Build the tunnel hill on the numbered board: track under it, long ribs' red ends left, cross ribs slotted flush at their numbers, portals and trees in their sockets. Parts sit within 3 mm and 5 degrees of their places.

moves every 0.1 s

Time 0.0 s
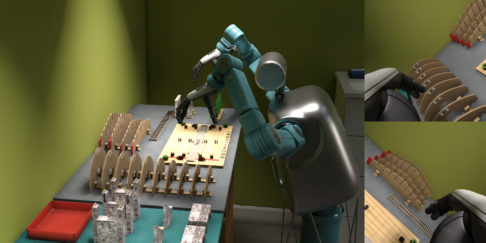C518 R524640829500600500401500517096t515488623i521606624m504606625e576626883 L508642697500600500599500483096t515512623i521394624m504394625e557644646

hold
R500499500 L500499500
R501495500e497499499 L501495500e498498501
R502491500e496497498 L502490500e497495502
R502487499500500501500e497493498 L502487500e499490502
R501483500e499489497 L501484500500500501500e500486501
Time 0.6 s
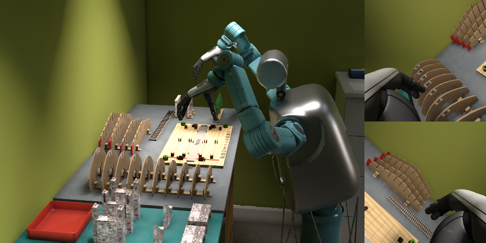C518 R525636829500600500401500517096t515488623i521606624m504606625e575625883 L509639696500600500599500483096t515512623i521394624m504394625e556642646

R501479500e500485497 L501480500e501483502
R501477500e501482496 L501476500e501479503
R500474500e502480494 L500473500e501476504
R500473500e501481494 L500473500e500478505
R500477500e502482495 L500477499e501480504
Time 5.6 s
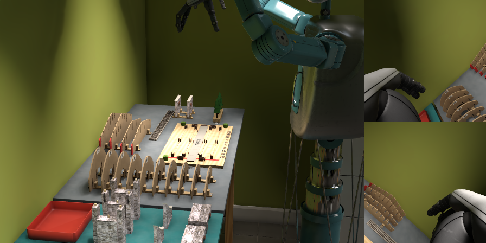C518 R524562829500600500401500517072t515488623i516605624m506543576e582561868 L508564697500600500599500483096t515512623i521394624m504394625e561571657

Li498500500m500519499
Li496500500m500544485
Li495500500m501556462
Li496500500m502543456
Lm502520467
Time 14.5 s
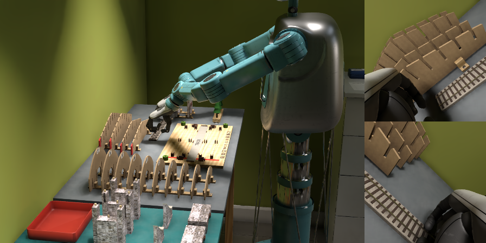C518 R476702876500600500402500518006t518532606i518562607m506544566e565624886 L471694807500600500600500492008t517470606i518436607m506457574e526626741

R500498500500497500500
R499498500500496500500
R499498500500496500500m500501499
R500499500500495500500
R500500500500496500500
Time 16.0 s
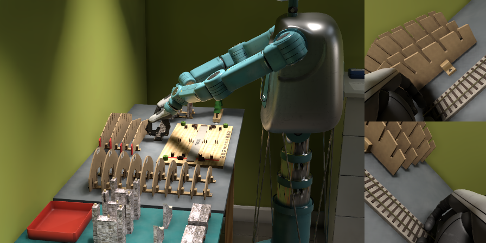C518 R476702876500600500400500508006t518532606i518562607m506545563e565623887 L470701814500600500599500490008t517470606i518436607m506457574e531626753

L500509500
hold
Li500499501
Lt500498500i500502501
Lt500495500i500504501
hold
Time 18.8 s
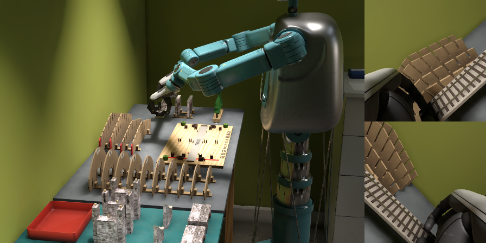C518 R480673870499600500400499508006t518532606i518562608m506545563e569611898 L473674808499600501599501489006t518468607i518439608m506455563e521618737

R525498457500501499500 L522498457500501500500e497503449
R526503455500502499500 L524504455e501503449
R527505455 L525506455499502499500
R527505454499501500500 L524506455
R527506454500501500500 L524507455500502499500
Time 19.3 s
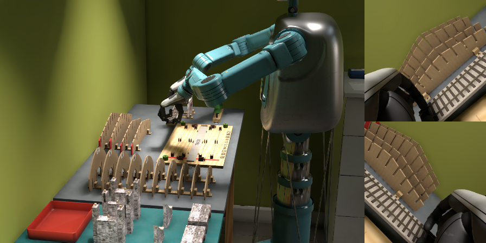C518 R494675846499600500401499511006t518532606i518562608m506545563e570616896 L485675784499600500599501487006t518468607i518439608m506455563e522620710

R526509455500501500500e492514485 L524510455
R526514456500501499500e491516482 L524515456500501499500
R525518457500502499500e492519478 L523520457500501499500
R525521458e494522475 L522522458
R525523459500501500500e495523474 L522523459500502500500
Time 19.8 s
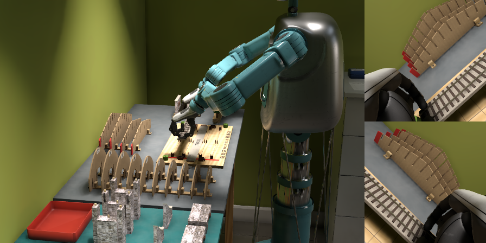C518 R507684823500600500401500514006t518532606i518562608m506545563e566625886 L497684761499600501599501484006t518468607i518439608m506455563e532621687

R524524460500501500500e496524472 L522524460
R520524466e499521474 L518525466
R514524477e501516480 L512525477499501499500
R508520488 L506521488
R503513496 L503513496
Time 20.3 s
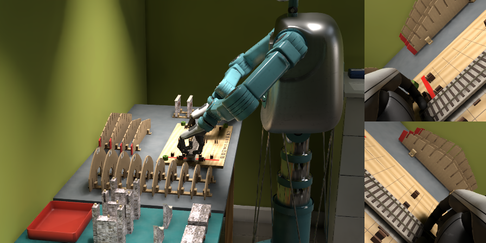C518 R515695810500600500401500514006t518532606i518562608m506545563e565635874 L503696748500600500598500482006t518469607i518439608m506455563e542621676

R500506499 L500506499
R500503500 L500503500
R500502500
hold
hold
hold
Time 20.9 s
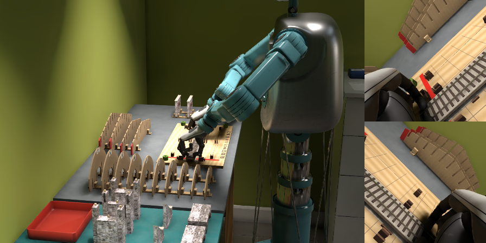C518 R515697810500600500401500514006t518532606i518562608m506545563e566636874 L503697748500600500598500482006t518469607i518439608m506455563e542622676

R500502501 L501502501500499500500
R500505501499500499500 L502504501
R500506501 L501506501
R500506500 L500506500
L500504500
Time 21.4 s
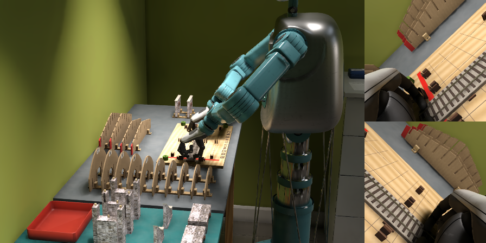C518 R515699810501600499401501514006t518532606i518561607m506545563e566637874 L504699748500600500599500483006t518468607i518439608m506455563e542623677

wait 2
R500501500t500504498i501496498 Lt500496498i501504498
Rt500501499i500499499 Lt500499499i500502499
Rt500499500i500501500 Lt500501500i500499500
Rt500498500 Lt500502500
Ri500502500 Lt500503501i500498500
Lt500502500
Lt500502500i500498500
Li500498501
Ri499501501
Lt500501501i499498501
hold
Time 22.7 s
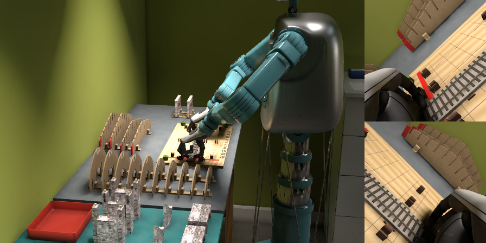C518 R515699810501600499401501514009t518530606i518563607m506545563e567637874 L504699748500600500599500483010t518471606i518437607m506455563e542623677

Ri500502501 Li499498501
R500496500 L500496500
R500489500 L500487500i500498501e496491498
R499483500m500499503 L499480500t500499500m500501503
R500483501i500499500m500499507 L500478500i500501500m500500506
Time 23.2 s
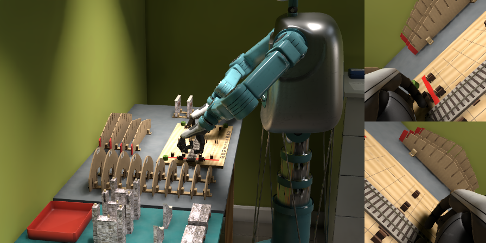C518 R515694810501600499401501514010t518530606i518565608m506544565e566635874 L504693748500600500599500483011t518471607i518435608m506456564e541621676

R501488500m500498507 L500484500i500501500m500500506
R500494500m500500506 L500492500m500500506
Rm500500505 Lm500500505
Lm500501505
hold
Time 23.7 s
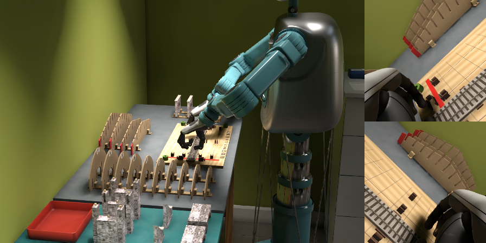C518 R515692810501600499401501514009t518530606i518564608m506543573e565634875 L504690748500600500599500483009t518470607i518436608m506457573e541619675

hold
Rt500497505i499503505m500500505
Rt500486514i499516515m499505522
Rt500472518i501531517m498527544
Rt500467513i503535511m499549546
Rt498473504i506525502m500557529
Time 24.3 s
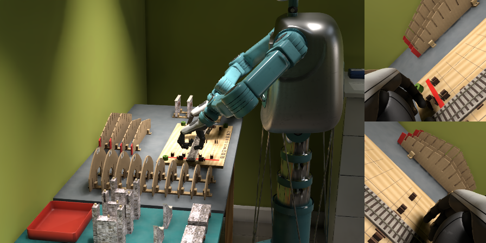C518 R515692810501600499401501514059t518505625i518594626m504564616e565634875 L504690748500600500599500483009t518470607i518436608m506457574e541619675

Rt497484499i506512499m502537509
Rt498491498i504504499m502521500
hold
hold
Lt500501501i500499502m500500501
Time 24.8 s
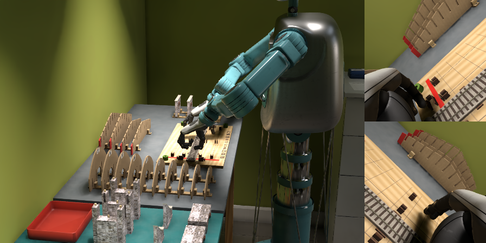C518 R515692810501600499401501514096t516488623i523603625m507606625e565634875 L504690748500600500599500483009t518470607i518436608m506457574e541619675

Lt500507508i499491510m499499509
Lt501519516i500476516m498486534
Lt501533516i504464514m499456548
Lt500532509i504471506m501442540
Lt498524501i505485500m502450518
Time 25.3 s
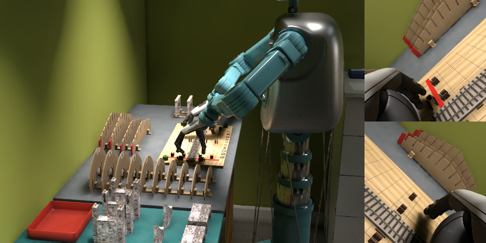C518 R515692810501600499401501514096t516488623i523603625m507606625e565634875 L504690748500600500599500483084t518504625i520398625m505412625e541619675

Lt497512498i504494498m502475502
Lm501489500
Li502494498m500495500
hold
Rt499505501i501500500m500499500 L499500500t500496501i500498500m500501500
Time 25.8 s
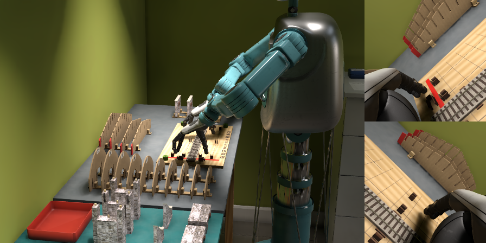C518 R515692810501600499401501514096t516488623i523603625m507606625e565634875 L504690748500600500599500483096t515512623i524398625m507394625e541619675

R495495502t499511501i501495500m500493500 L493498504t500488502i500504500m500507500
R487488505500500501500t500516501i500490500m500488500 L483494510t500483501i500510500m500512500
R474486510t500513500m500488500e490486504 L472492518t500485501i500512500m500512500
R462488515500501501500t500512500m500488500e487484502 L462492524500500501500t500489500i500510500m500512500
R455489518500501502500t500513500i500494499m500488500e487485500 L456492527500500502500t499488500i500511500m500512500
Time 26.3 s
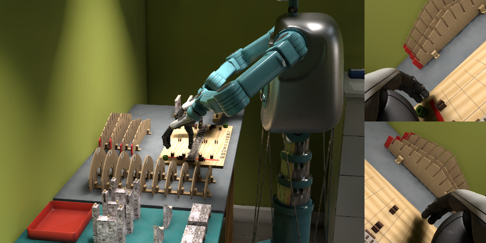C518 R502686815499600500401499515070t515507624i523592626m506591625e562630876 L491687756499600500599501483068t516493625i523411626m507409625e535619682

R454490518t500514500i500489500m500488500e488486498 L455491527500500502500t499486500i500511500m500512500
R454489518501500502500t500513500i500488500m500488500e488486496 L456490527501500502500t500487500i500510500m500512500
R453489518501501502500t500510500i500489500m500488500e487487493 L456491528501500502500t500490500i500511500m500512500
R453490519500501502500t500509500i500488500m500488500e487488491 L455492528500500502500t500491500i500512500m500512500
R453490518500501502500t500508500i500488500m500488500e487488489 L455491528500501502500t500491500i500513500m500512500
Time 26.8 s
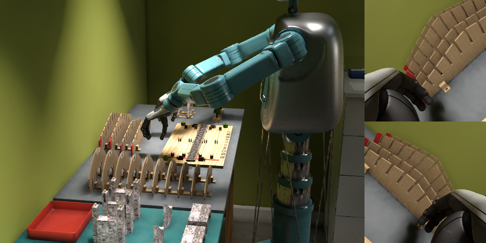C518 R477681825497600501401497516035t515524624i523575626m506572625e555622873 L467683772497600500598503483033t515476625i523428626m506428625e525619700

R454490519500501503500t500509500i500488500m500488500e486487486 L456491527501501502500t500491500i500512500m500512500
R455491518t500499500i500499500m500499500 L457492526501500502500t501497499i500503499m500502499
R462497515501500502500t500505499i500497499m500497499 L464497522i500502500m500501500
R472506511501500502500t500502500i500496500m500497500 L475505516500500502500t500501500i500502500m500501500
R484507506t500502500i500497500m500498500 L486506508t500496499i500504499m500504499
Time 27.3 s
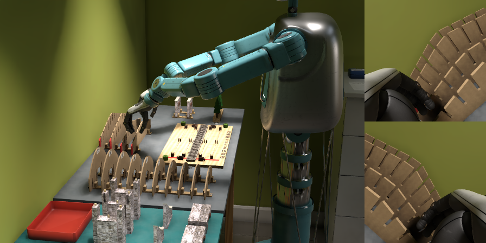C518 R458680834494600501402494517020t515530624i524566625m506564625e548617864 L449681783495600501598505482021t515471624i523437626m506435625e520617721

Rt500504499i500497499m500497499 Lt500492498i500506498m500506498
Rt500502500i500497500m500498500 Lt500498500i500501500m500502500
Ri500498500m500498500 Lm500499501
R500501500t500504499i500497500m500497500 Lt500505501i500497501
Rt500500501i500499500m500500501 Lt500501500i501500500m500500501
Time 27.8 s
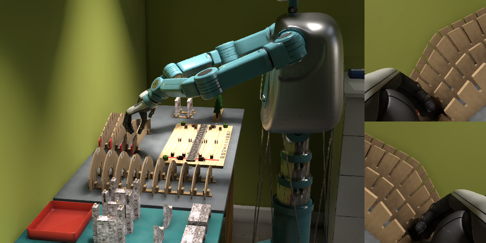C518 R457680834494600501402494517013t515533624i523562625m506561625e548618862 L448682783494600501598506483017t515469624i523438625m507437625e520617723

Rt500499500m500501500 L500500500t500496499i500503499m500503499
Rm500501500 Lt500501500i501500500m500501500
Rt500499500 Lt500497500i499501500m500501499
R500506500 L499506500t500495499i499502499m500502499
R500514500 L499514500500500501500t501493499i499503499
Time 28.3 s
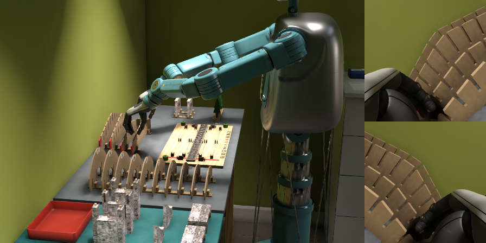C518 R457682834494600501402494517015t515532624i524562625m506562625e548618862 L448683783494600501598506483010t515465623i523441625m507439624e520617723

R500519500 L499519500t500502501i500498501m500499501
R500518500 L500518500i501497501
R500512499 L500512499
R500505500 L500505500
hold
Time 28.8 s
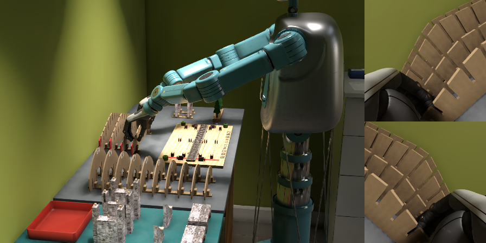C518 R457688833494600501402493517015t515532624i524562625m506562625e548621858 L448690783493600501598507483015t515468624i524438625m507438625e521621726

Rt500501500i500499500m500499500 Lt500498500i500501500m500501500
Rt500505500i500495500m500495500 Lt500494500i500505500m500505500
hold
Rt500505500i500495500m500495500 Lt500495500i500505500m500505500
Rt500504500i500495500m500495500 Lt500495500i500505500m500506500
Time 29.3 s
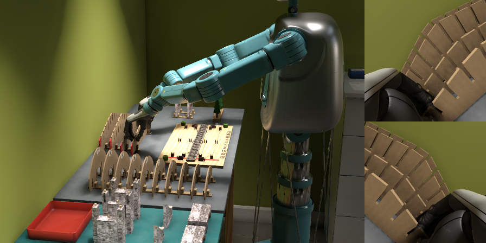C518 R457688833494600501402493517005t515537624i524557625m506557625e548621858 L448690783493600501598507483004t515463625i524443625m507443626e522621726

Rt500504500i500495500m500495500 Lt500495500i500505500m500505500
Rt500504500i500494500m500499500 Lt500500499i500505500m500505500
Rt500502500i500498500m500499500 Lt500496498i499501499m500501499
Rt500504498i499497498m500497498 Lt501491497i499502499m499502498
Rt501507497i499497498m499496498 Li499501499
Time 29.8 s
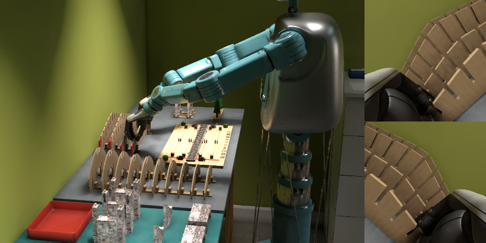C518 R457688834494600501402493517001t515539624i524555626m507555626e548621858 L448690783493600501598507483001t515462624i524446625m506446625e522621726

Lm500503499
Li499503499
Lt500493498
Ri499496498 Lm499503498
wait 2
R500494500t500506498i499495499m500495498 L500494500t501491497m500504498
R500488500t500508497i499494498 L500488500t501489496i499504498m500505498
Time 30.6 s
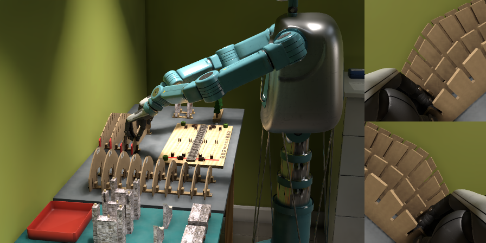C518 R457688833494600502402494517000t515540624i524555625m506555625e548621858 L448689783493600501598507482000t515461625i524446625m506446625e521621726

R500481500t501509497m500494497 L499481500e495488492
R503478500 L502478500t501489496
R517479497 L516479497
R533484495i498495498m500496498e512498534 L533484495
R544491493e516502535 L545491493501500500500
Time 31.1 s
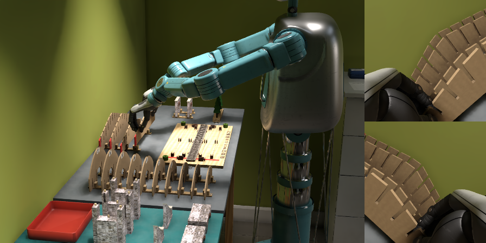C518 R464678832493600502402493517000t515539624i524554625m506554625e551618869 L454679782493600501598507483000t515461624i523446625m506446625e520616716

R550498492e518507531 L550498492
R552503492e520510526 L552503491
R551502492e519509522 L552503492
R551502492e518508518 L552502492
R552503492e518509515 L552503491
